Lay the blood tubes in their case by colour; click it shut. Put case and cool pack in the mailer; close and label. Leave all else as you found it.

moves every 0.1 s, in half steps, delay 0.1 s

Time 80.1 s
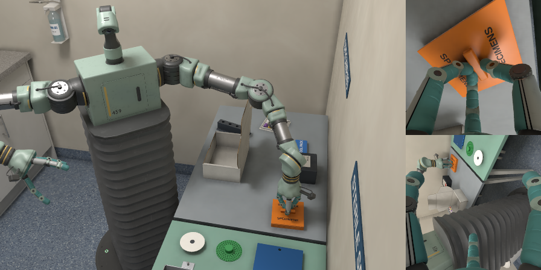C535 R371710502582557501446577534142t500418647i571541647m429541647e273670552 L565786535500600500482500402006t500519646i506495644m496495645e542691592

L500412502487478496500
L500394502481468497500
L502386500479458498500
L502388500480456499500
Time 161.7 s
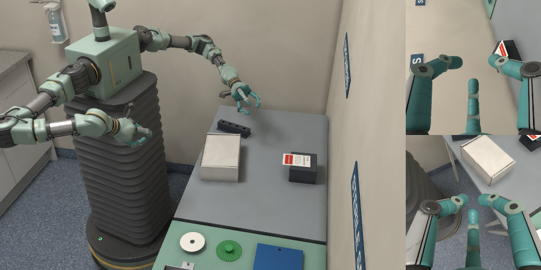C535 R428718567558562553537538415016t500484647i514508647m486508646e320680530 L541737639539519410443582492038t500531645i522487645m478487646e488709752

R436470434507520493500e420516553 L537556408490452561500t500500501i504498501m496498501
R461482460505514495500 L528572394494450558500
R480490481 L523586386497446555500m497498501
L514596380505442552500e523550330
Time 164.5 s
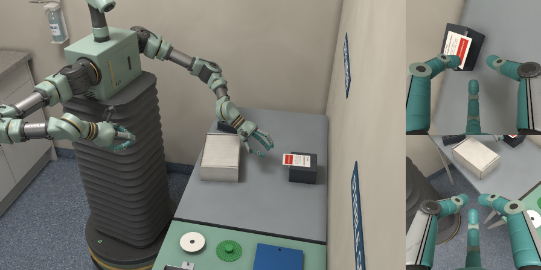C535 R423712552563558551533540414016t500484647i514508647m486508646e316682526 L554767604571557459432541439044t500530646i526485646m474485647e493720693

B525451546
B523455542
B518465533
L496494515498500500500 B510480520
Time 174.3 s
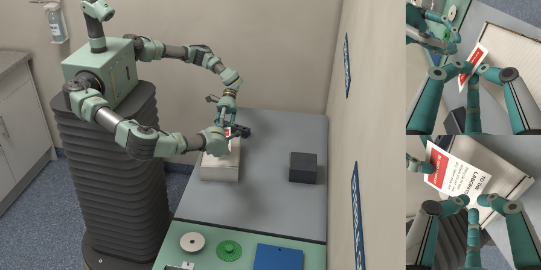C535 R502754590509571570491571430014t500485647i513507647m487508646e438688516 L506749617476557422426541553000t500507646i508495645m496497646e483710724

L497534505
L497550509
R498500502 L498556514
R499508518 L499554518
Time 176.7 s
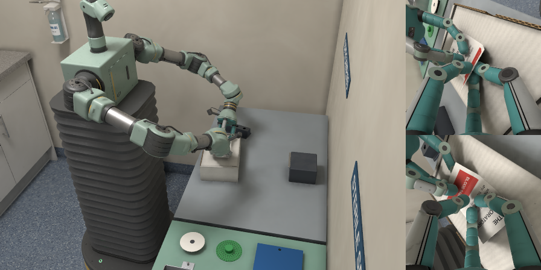C535 R505772613509572569491569429010t500485647i511504645m488504646e449699532 L506771626476557422426541553000t500507646i508495645m495498647e477720725

Ri504511504m498508503 Lt500502500i502499500m498499500
Ri505511504m498509503 Lt500504500i503498500m497498500
Ri505511504m497509503 Lt500505500i504498500m496497500
R496510501i505511504 Lt500506500i504498500m493495500
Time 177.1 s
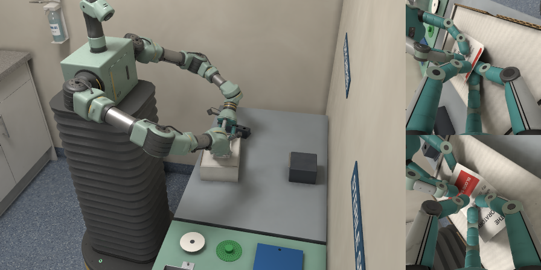C535 R505771613509572569491570429011t500485647i512505646m488505646e449699533 L506771626476557422426541553003t500509646i510494646m493498646e477720725

Ri505512504m497509503 Li502499501m493494501
Ri506512504m496510503 Lm492493501
Lt500506502m492492502
Ri507513504 Lm492492502
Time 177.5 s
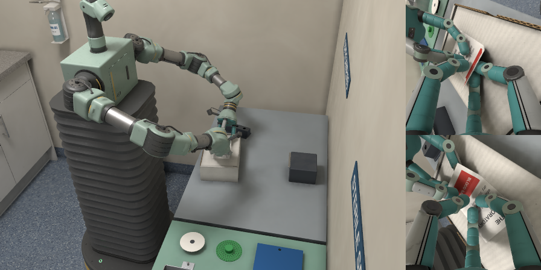C535 R505771613509572569491570429011t500485647i511506646m488506646e449699533 L506771626476557422426541553008t500510645i513492647m490496645e477721725

Rm496511503 Lt500507503m492491503
Rm495511503 Lt500507503m495494502
Ri508513505 Lm501500501
Ri508513505m495511503 Lt500506502m504504500
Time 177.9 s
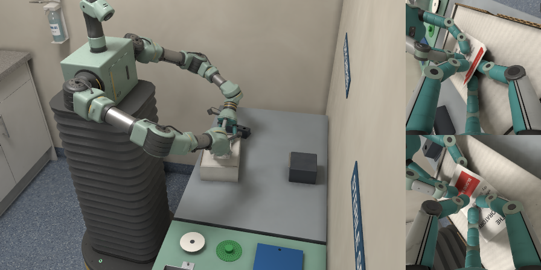C535 R505771613509572569491570429012t500485647i511506646m488507646e449699533 L507771626476557422426541553017t500514646i513492647m483488647e477720725

Ri509514505 Lt500501500
Lt500498499m503503499
Lt500497499
Ri510514505m495511503
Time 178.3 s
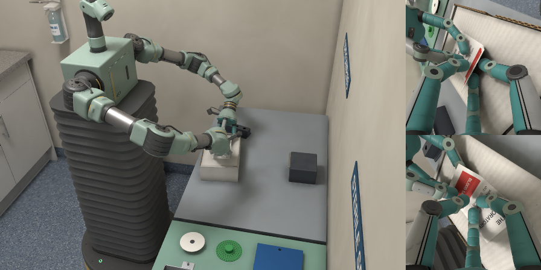C535 R505771613510572569491570429012t500485647i511507646m488507646e449699533 L506771626476557422426541553015t500517647i513492647m487492647e477720725

Rm494511503 L498498502
Ri511514505 L499498506t500499500
L500498510
Ri512514506m494511504 L500498512
L500498512
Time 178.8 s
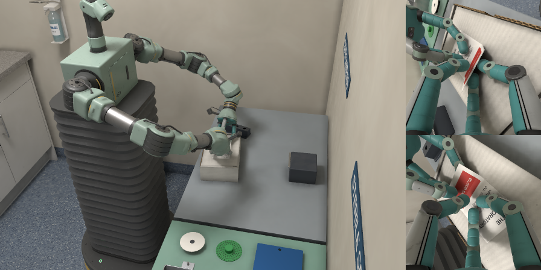C535 R505771613510572569491570429013t500485647i511507646m487508646e449699533 L506771627476557422426541553014t500515647i513492647m487492647e477720725

L500498512
Ri513514506 L502498512
L502498514
L500498514
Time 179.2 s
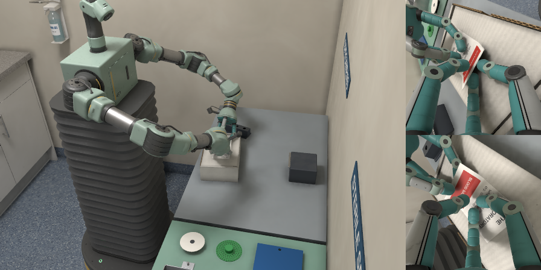C535 R505771613510572569491570429013t500485647i511507646m488508646e449699533 L507771629476557422426541553014t500515647i513492647m487492647e476720727

Ri514514506 L500498514
Rm493511504 L500496512
Ri515515506 L500496510
L499498508
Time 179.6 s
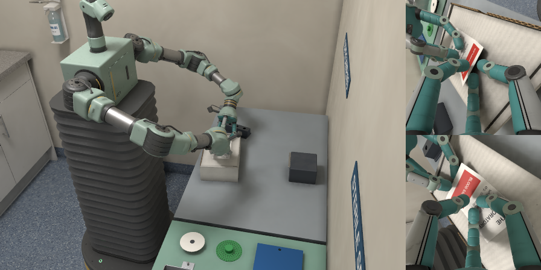C535 R505771613510572569491570429013t500485647i511507646m488508646e449699533 L507771631476557422426541553014t500515647i513492647m487492647e475720728

L499498504
Ri516515506
Rm492510505
hold
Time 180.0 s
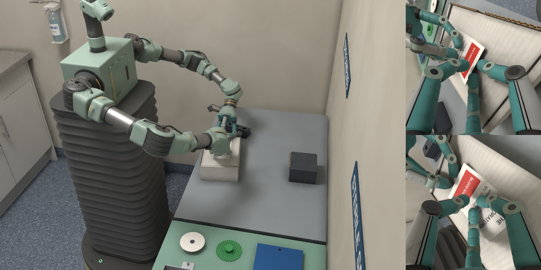C535 R505771613510572569491570429013t500485647i511507646m488508646e449699533 L507771632476557422426541553014t500515647i513492647m487492647e475719729

Ri517515506
hold
hold
Rm491511504
Rm490511504 L502498498
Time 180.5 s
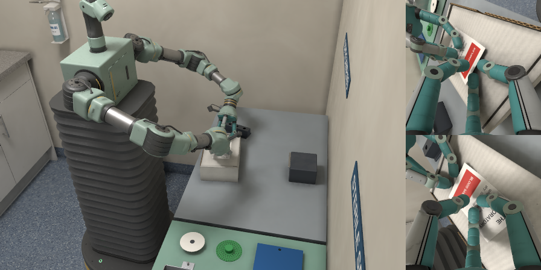C535 R505771613509572569491570429013t500485647i512507646m488507647e449699533 L507770632476557422426541553014t500515647i513492647m487492647e475719729

Ri517516506
hold
hold
hold
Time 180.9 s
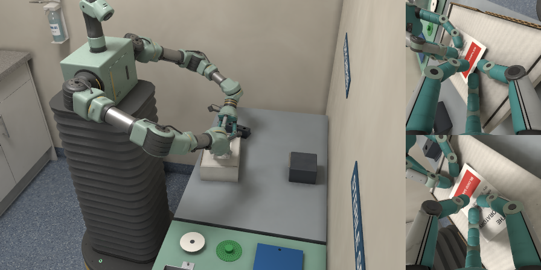C535 R505771613509572569491570429013t500485647i512507646m488508646e449699533 L507770632476557422426541553014t500515647i513492647m487492647e475719728

Rm490511504 L497490496510500496500
Ri518516506 L496482490517500495500
L496480476517500495500
Rm490510504 L494486467511500496500
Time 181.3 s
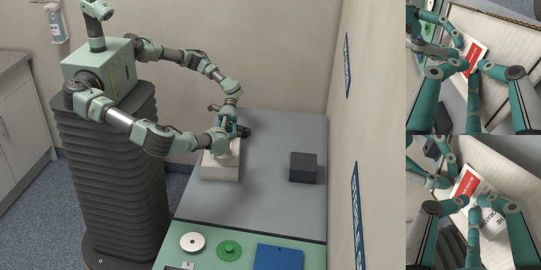C535 R505771613510572569491570429014t500485647i512507646m487508646e449699533 L507769632476561425426539555014t500515647i513492647m487492647e476718728

L493498463
L493510469
Rm490510505 L496516478e509508480
R495512497 L498520488
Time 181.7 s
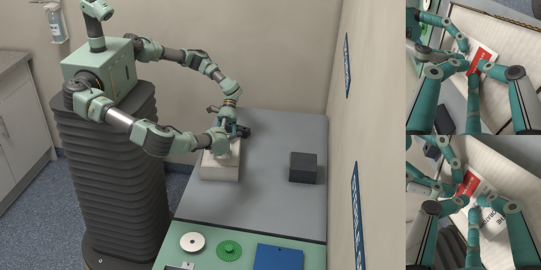C535 R505771613509572569491570429014t500485647i513507646m487508646e449699533 L506770626477564427427538556014t500515647i513492647m487492647e479717725

R494508491 L499518494
R493504485 L498516498
R493504473i517516506 L500514498
R493506463i514516505
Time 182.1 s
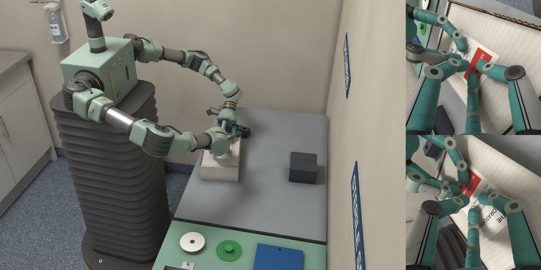C535 R505771613509572569491570429019t500485647i517508648m485509648e449699532 L506771626477564426427539556013t500513646i513492647m488492646e479718724

R492508453i511515504m493508502 Lt500503501
R491510447i507515503m496507501 Lm498502501
R490512445i504514503m498506501
R491512449i502514502m500505501 Lt500504502m497502501
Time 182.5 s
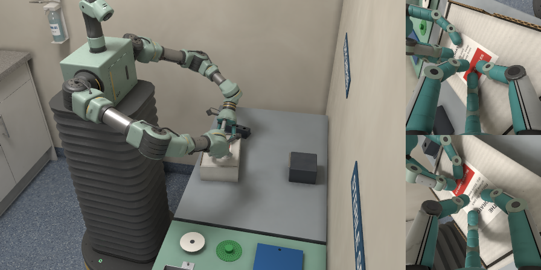C535 R504770606510572569491570429025t500485647i522508650m480510649e446699528 L506771626477564426427538556012t500513645i513492647m489492646e479718724

R493516461i500514502m502505501
R495520472i499514501m503505500 L500508498t500504502
Ri498514501m503505500 L500498498m496501501
Ri498514501m504505500 L499486494t500505502
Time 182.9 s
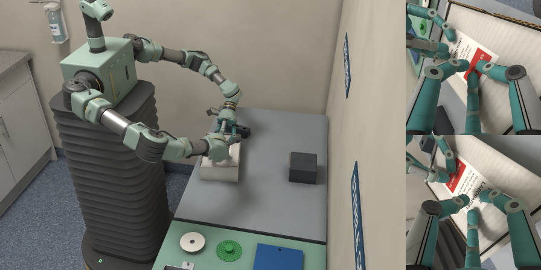C535 R504771603510571569491570429021t500485647i520507649m482508648e445699526 L506771626477564426427538556012t500514646i513492647m489492646e479718724

R494516491i497515501m504506500 L496480476t500505503
Rm504507500 L492476455m496501501
Ri497516502m505507500 L487484437t500499500m500499500
Ri497517501 L488494431t500497499m502499500
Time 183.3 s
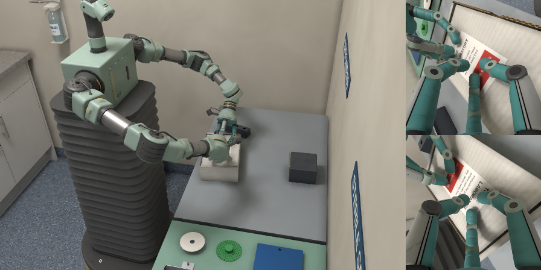C535 R504771602510571569491570429018t500485647i517506647m483506648e444700526 L506769622477564427427538556017t500519648i513492647m485494647e480717723

Ri496517501m505508499 L490508445
Ri496518501m504508500 L494516465t500498499
L495516483
Ri497518502 L498512498
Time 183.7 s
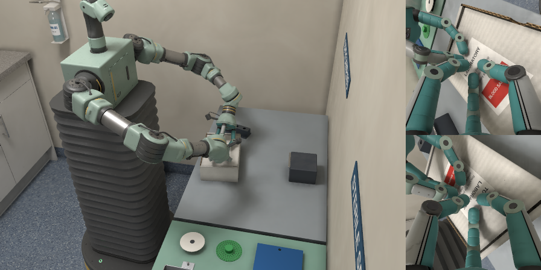C535 R504771602510572569491570429014t500485647i514506646m489508646e444699525 L505771614477564427427538556014t500515647i513492647m487493647e482719716

Rm501507501 L501506516
Ri497518501m500507501 L504504536
L507504554
Rm499506502 L509502563
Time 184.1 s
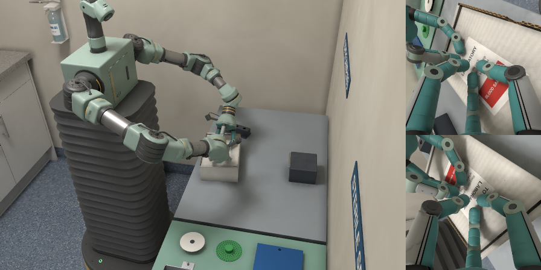C535 R504771602510572569491570429013t500485647i513507646m489508646e444699525 L505771616477564426427539556013t500514646i513492647m488492647e482719717

Ri498517502m498506502 L510502567m498501500
L509502563t500502501
Rm497506502 L507492554
Ri499517503 L505484542
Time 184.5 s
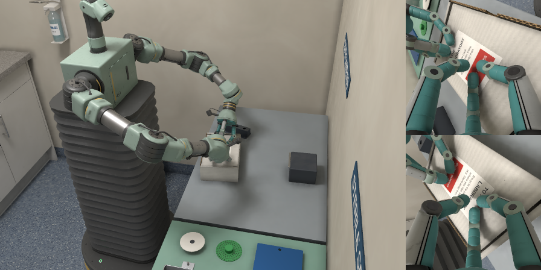C535 R504771602510572569491570429012t500485647i512508646m489508646e444699525 L506771625477564426427539556013t500514646i513492647m488493646e479718723

Ri500517503m496506503 L502482526t500502500m498500500
Lm500499500
Ri502517503 Lt500499500
Rm496506503 Lt500499500m501500500
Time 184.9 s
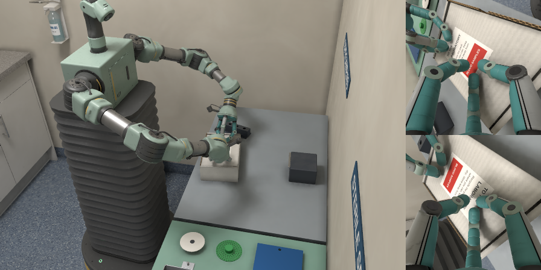C535 R504771602510572569491570429012t500485647i511507646m489508646e444699525 L507769630477564427427538556015t500516647i513492647m486493647e478716727

L498496498
Ri503517503m495505503
hold
Ri504517503m494505503
R491504495t500493499i512522502m487509502 L499490508t500508500i507496500m493496500
R491488493t500484500i521527501m477515502 L502476524502500500500t500517500i514492500m485492500
R491466483t500483500i526529500m473517501 L505454550506500499500t500516500i515492500m485491500
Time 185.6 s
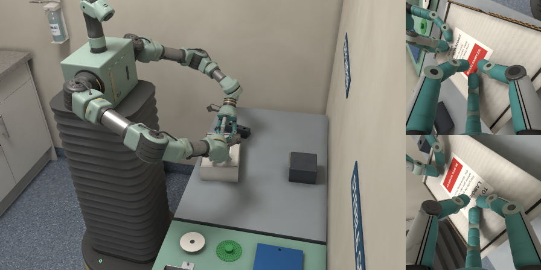C535 R504771602510572569491570429014t500484647i511508646m488508646e444699525 L507769630477564427427538556016t500517647i514492647m486492647e478716727

R490446467t500489500i527527500m476516500 L509432574508500497500
R489430449500500500500i522522499m484510498 L510418590510500496500t500504500i505497500m495497500
R489416435502500500500m502497499 L511412598510500496500
R486410431i497492501m510492500 L508418590510500498500
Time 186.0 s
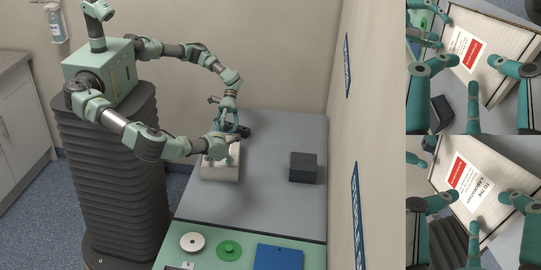C535 R503764597509572569491569428073t500467647i538537645m460526646e441693520 L509759641478567429427537558049t500533647i528484647m472484647e475707737

R486412431504500499500i490481502e468450459 L505432574508502499500e486446539
R487426439i489480501m507495500 L501452553506502499500
R489442451
R492460467i496494500 L500486512
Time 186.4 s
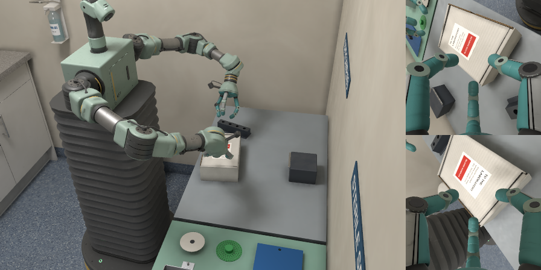C535 R502752588510571570491570429056t500467647i532522647m470518647e437687514 L510750652479570432428536559050t500533647i528484647m471483647e473700742

R495476481
hold
hold
hold
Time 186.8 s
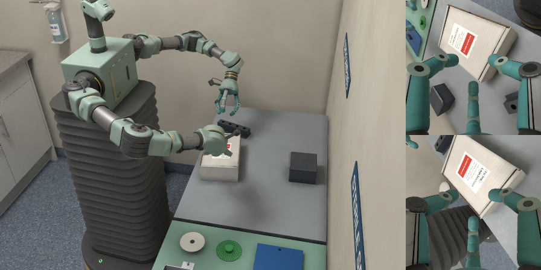C535 R501747584509571570491571430050t500467647i529517647m471517647e435684512 L510749654478570432428535560050t500533647i528484647m471483647e473699743

hold
hold
L496498499
hold
